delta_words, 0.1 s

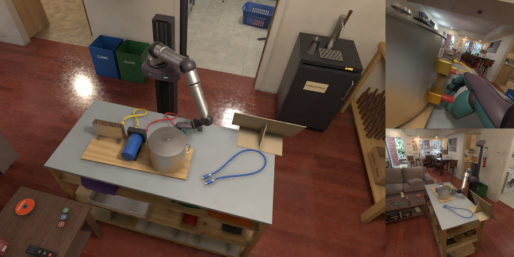R -61 1270 1054, -49 81 -31, -87 -43 25, 14, tips 14 32 124, 24 60 125, 6 62 126, -10 43 56, -22 42 51. Base. Camera 1325, 3 75 66, 100 -4 0

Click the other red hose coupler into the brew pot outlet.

R left 1 down 1 away 2 tipaway 0 close 14t501507498i499496499m500496498r500500500l501499501
